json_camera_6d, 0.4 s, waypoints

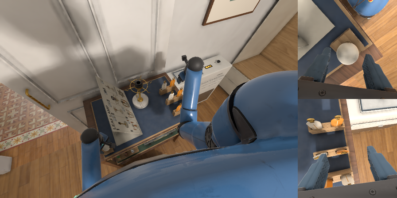R 232 -134 801, 5 13 99, 88 -48 2, 72. L -269 292 746, 0 54 84, -44 76 -48, 61. Base. Camera 1757, 0 -54 -84
{"right": {"position": [0.232, -0.134, 0.801], "rotation": [-0.476, -0.868, 0.141, 0.878, -0.478, 0.021], "gripper": 0.072}, "left": {"position": [-0.269, 0.292, 0.746], "rotation": [0.898, 0.368, -0.240, -0.439, 0.757, -0.484], "gripper": 0.061}, "base": [0.000, 0.000, 0.000]}

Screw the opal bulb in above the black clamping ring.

{"right": {"position": [0.232, -0.134, 0.801], "rotation": [-0.476, -0.868, 0.141, 0.878, -0.478, 0.021], "gripper": 0.072}, "left": {"position": [-0.269, 0.312, 0.774], "rotation": [0.898, 0.369, -0.240, -0.440, 0.757, -0.483], "gripper": 0.061}, "base": [0.000, 0.000, 0.000]}
